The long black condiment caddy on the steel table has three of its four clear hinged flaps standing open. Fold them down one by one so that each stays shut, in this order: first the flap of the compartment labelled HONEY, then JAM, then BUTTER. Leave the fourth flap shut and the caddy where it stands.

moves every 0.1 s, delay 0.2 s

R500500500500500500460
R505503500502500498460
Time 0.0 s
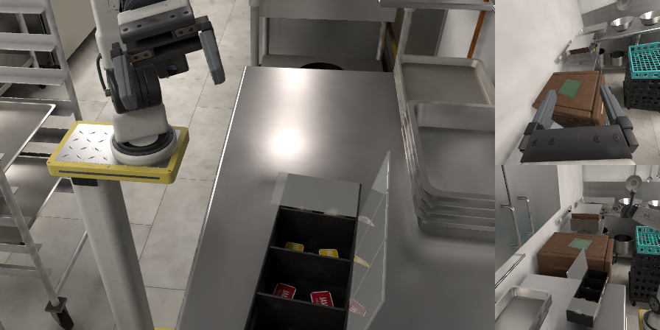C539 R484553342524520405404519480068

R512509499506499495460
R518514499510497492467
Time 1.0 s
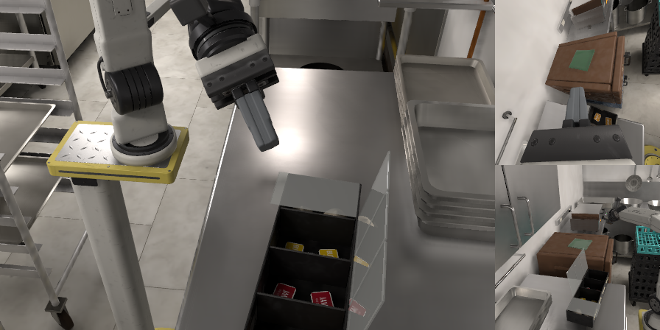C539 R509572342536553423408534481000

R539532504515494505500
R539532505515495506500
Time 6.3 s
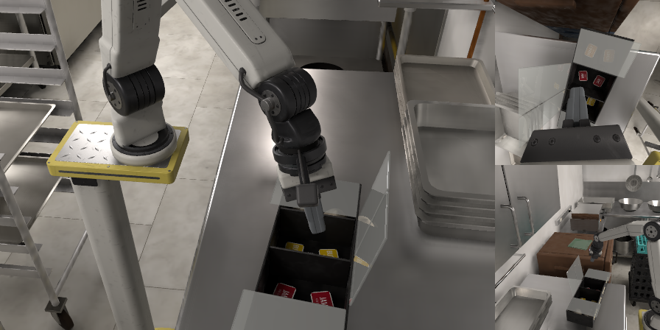C539 R528623371524594474404520481000

R546489498499493499500
R542500494499495499500
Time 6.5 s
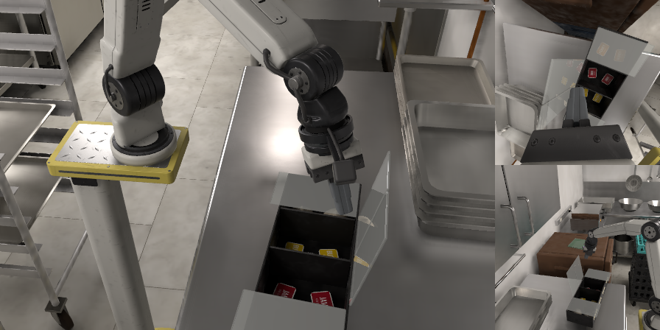C539 R537617373527593475405520475000

R536511492499496498500
R524518493
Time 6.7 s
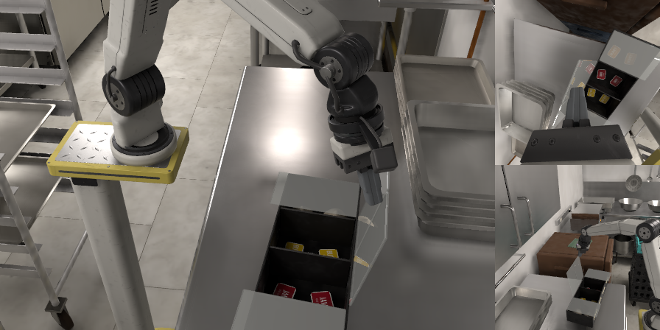C539 R547616372528593476407521471000

R510522497
R495522502500501500500
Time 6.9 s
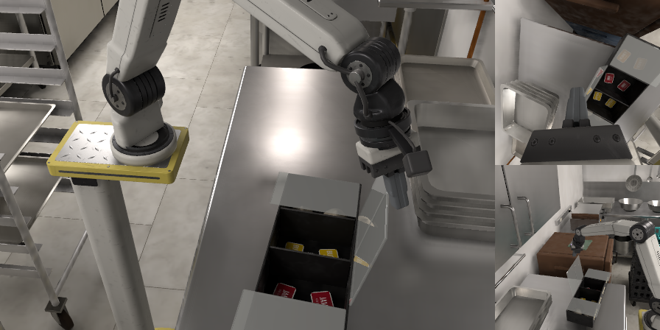C539 R554619370530592476408522468000

R482519505
R468511508501503501500
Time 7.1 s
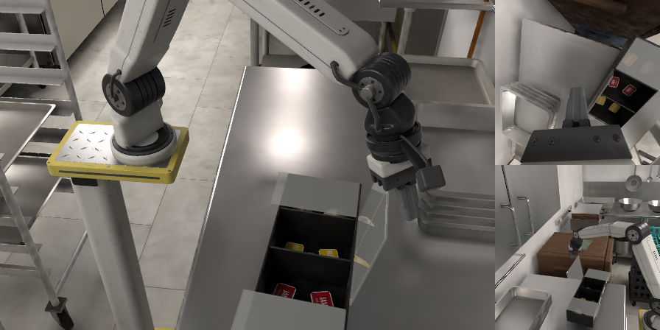C539 R555623370530592476408522468000

R457505511501504502500
R451506513501505502500
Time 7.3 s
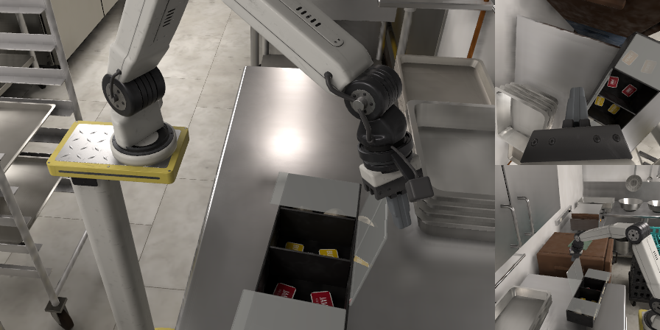C539 R550627371530592476407522469000

R450511513502506501500
R452519513502506501500
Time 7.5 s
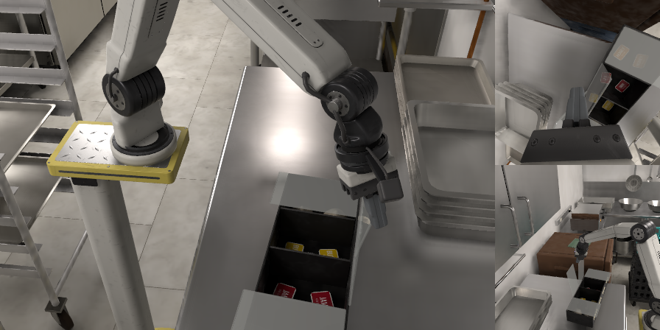C539 R541628374527593476406521473000

R455526512502506502500
R460534511502505502500
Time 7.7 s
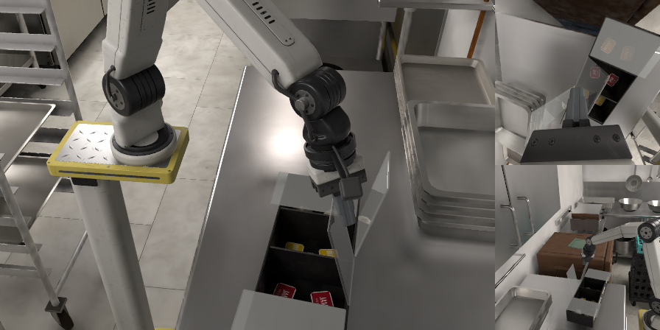C539 R530631376526594476405520477000

R464539510501505502500
R471541508501504502500
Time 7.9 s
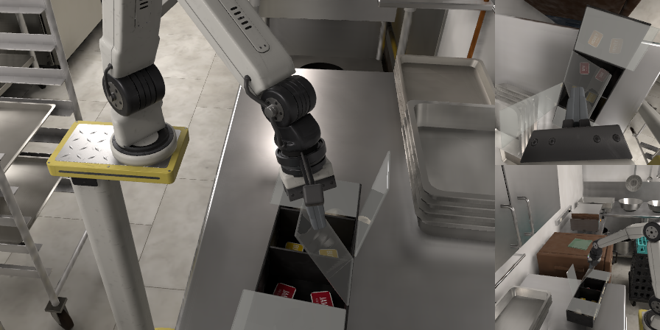C539 R521637379524594476404519481000

R478540506501503501500
R486535504501503500500
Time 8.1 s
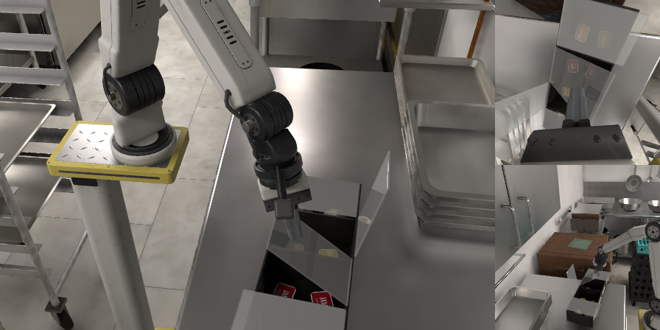C539 R514645381522595476403518485000

R492528502
R496521501
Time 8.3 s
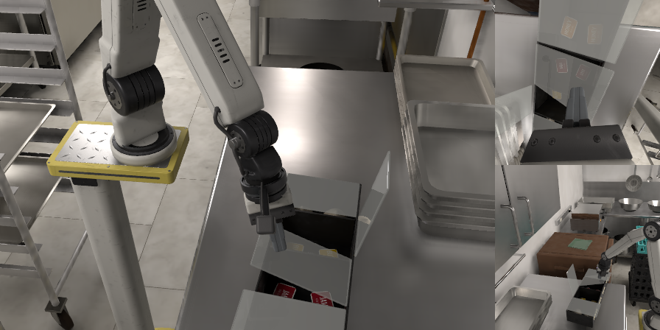C539 R510653382521595476403518487000

R498516501
R499509500
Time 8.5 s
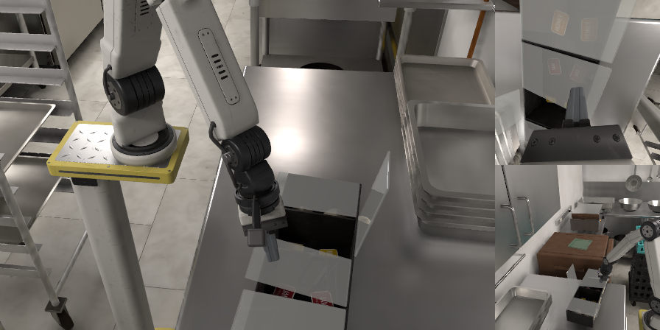C539 R509659382521595476402518488000

hold
hold
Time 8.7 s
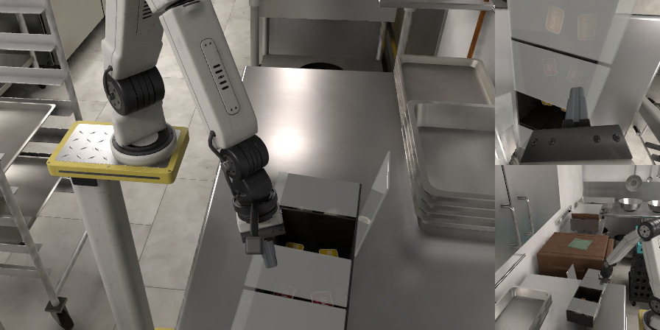C539 R508662382521595476402518488000

R501491500
R503480502500499501500
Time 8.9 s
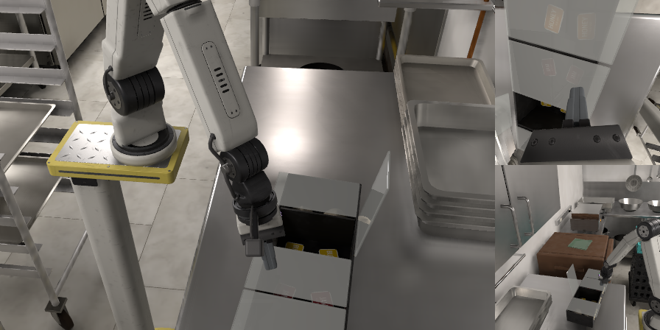C539 R508662382521595476402518488000

R510467506500497500500
R516459509500495500500
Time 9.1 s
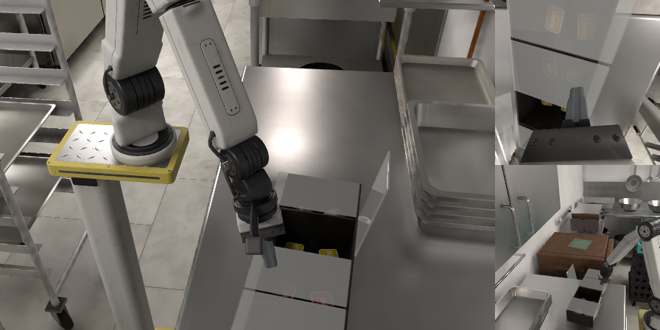C539 R509658383521595476402518488000

R522455513499493500500
R526456515499491500500
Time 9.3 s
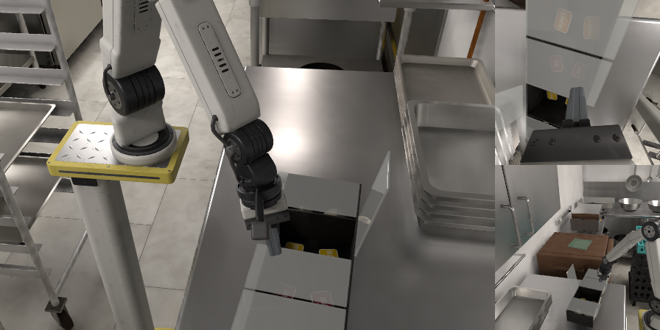C539 R512650384521595477403518484000

R530459516500490500500
R534461516500490499500
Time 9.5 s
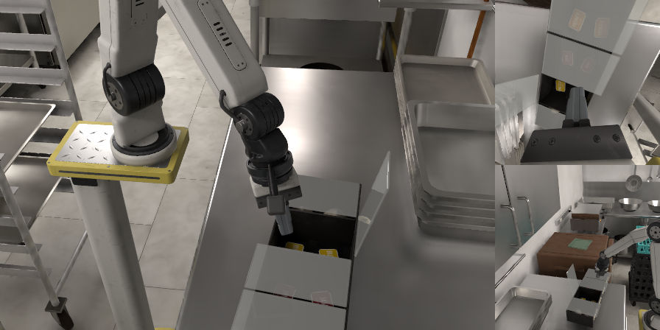C539 R517640388523595477404518478000

R537463516500491499500
R539465515500491499500
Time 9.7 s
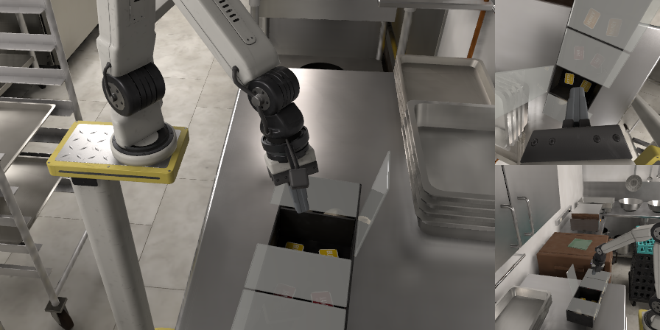C539 R524632391525595479406518471000

R542468512499491499500
R545473509499491498500
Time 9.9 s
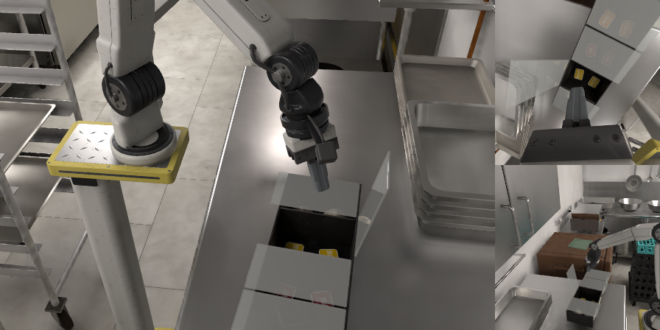C539 R532624394526594481408519465000

R546481504499493498500
R545489498499494498500
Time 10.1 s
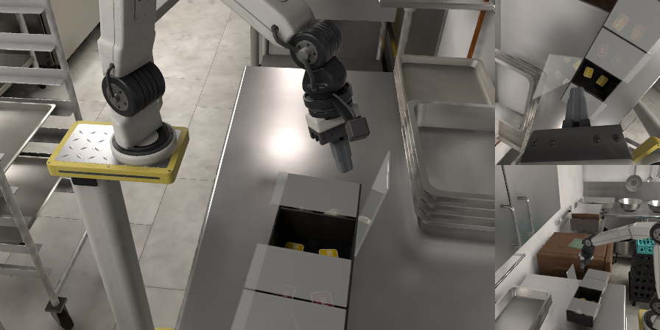C539 R541618396529594481411519459000

R542500494499496498500
R536511492500498498500
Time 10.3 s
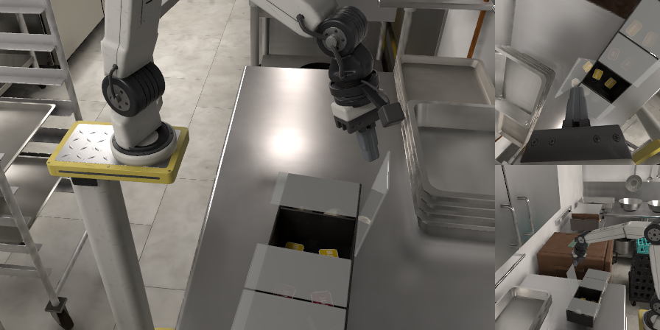C539 R551616396531593482413520455000

R524519494500499499500
R510522497
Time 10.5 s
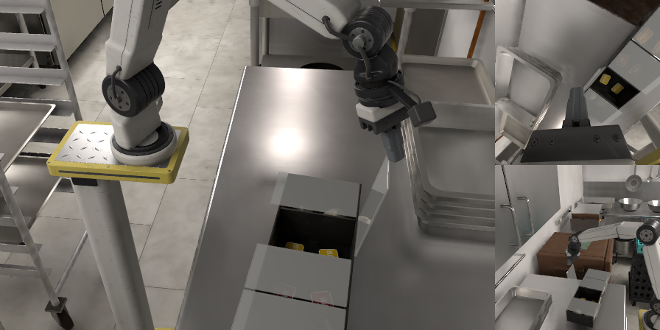C539 R559618395532593482414521453000

R494521501
R481519505500501500500
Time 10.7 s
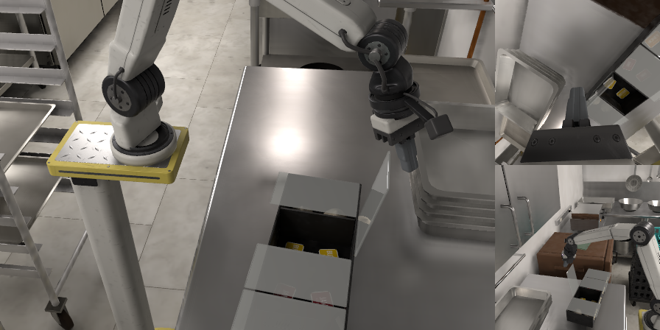C539 R562622394532593483414521453000

R468511508500502501500
R457507512501503502500
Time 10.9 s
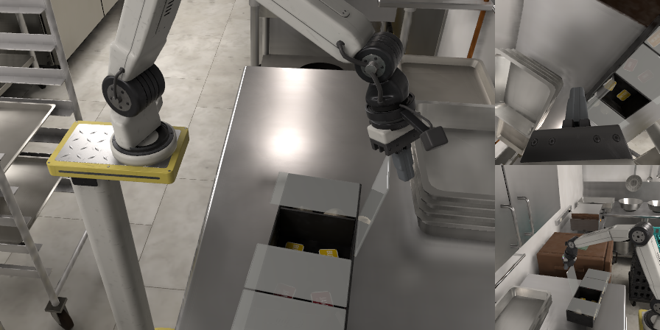C539 R558626395533593482414521453000

R449513514502503503500
R448519515503504503500
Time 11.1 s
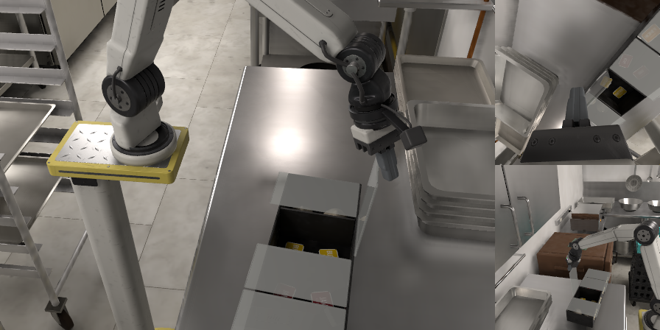C539 R550625397532593482413521455000

R450528514503504503500
R454534514502504503500
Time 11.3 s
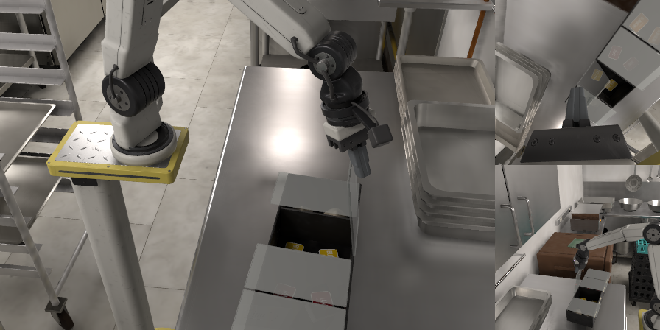C539 R539628400529594482412520457000

R459536511501504502500
R464539510501504502500
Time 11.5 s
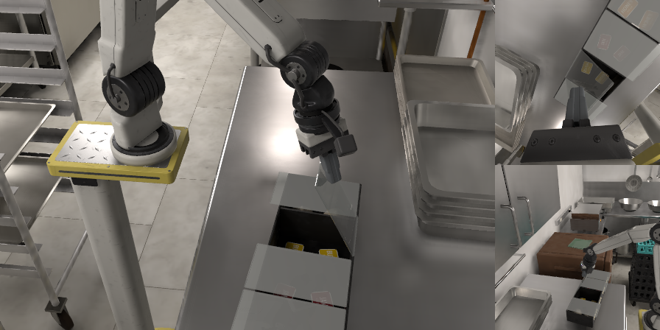C539 R529635402527595483410518460000

R471541508501503502500
R478540506501502501500
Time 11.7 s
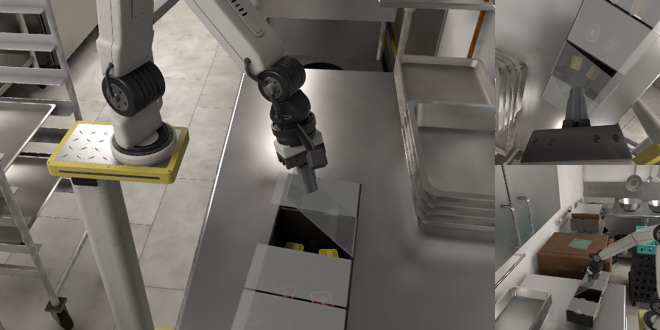C539 R522643404525595483409518463000

R486535504
R492528502500501501500
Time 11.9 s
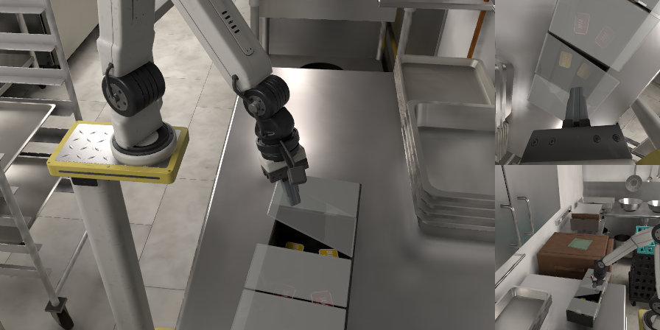C539 R517652406524596483408517464000

R496521501500501501500
R498515501
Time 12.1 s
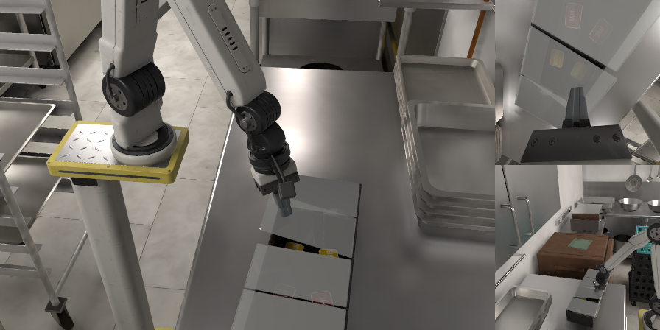C539 R515658406524596483408517465000

R499508500
hold
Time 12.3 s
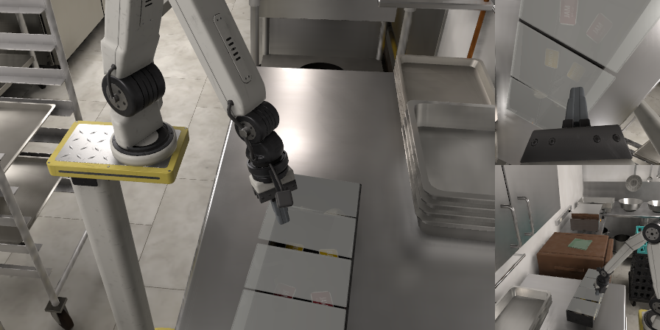C539 R515661406523596483408516465000

hold
R500491500
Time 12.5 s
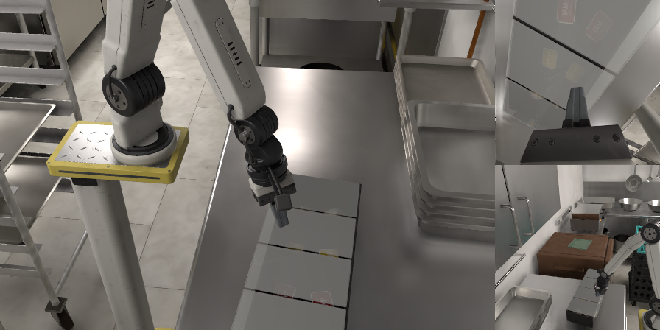C539 R514662406523596483408516465000

R500480500500500500540
R499466501500500500540
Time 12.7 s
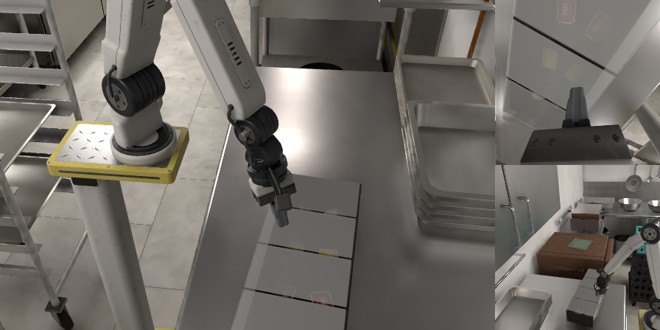C539 R514661406523596483408516465000

R498456501500500500540
R498450502500500500540
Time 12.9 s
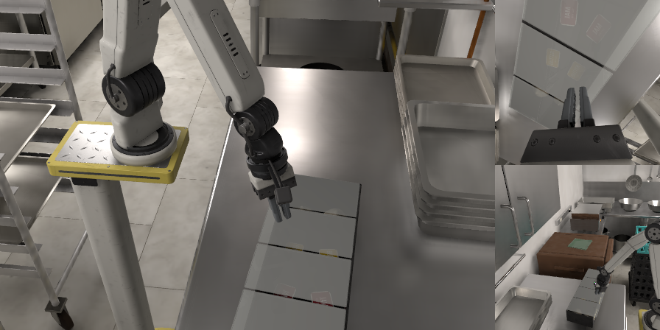C539 R514654406523596483408516465028

R498449502
R497451502
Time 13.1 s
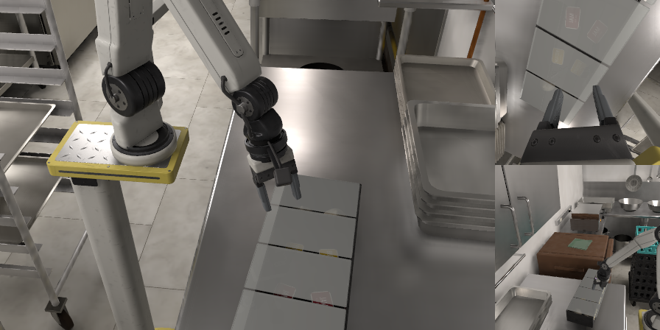C539 R514644407524596483408517465067

R497455502
R498466502
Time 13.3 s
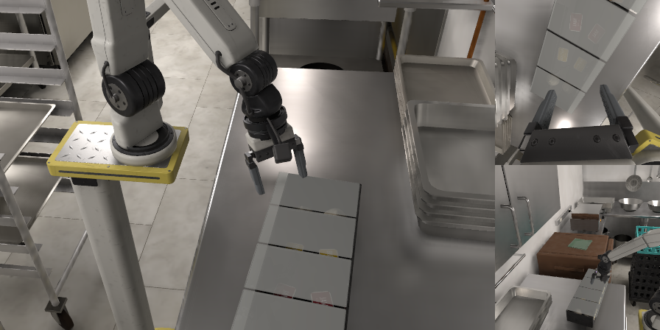C539 R513633407523596483408516465068

R499478501
R500489500
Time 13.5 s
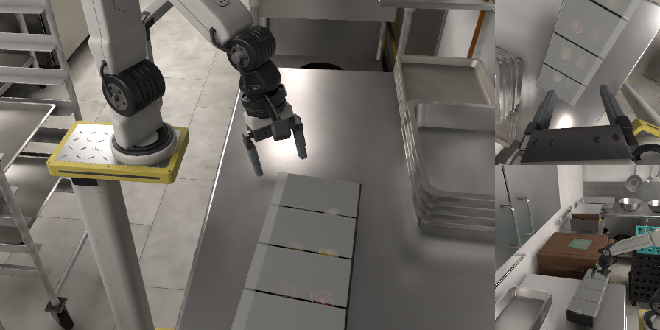C539 R513625408523596483408516465068

R500496500
hold
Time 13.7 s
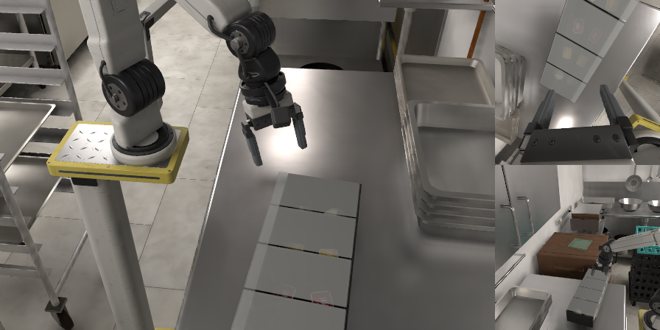C539 R512622408523596483408516465068

hold
hold
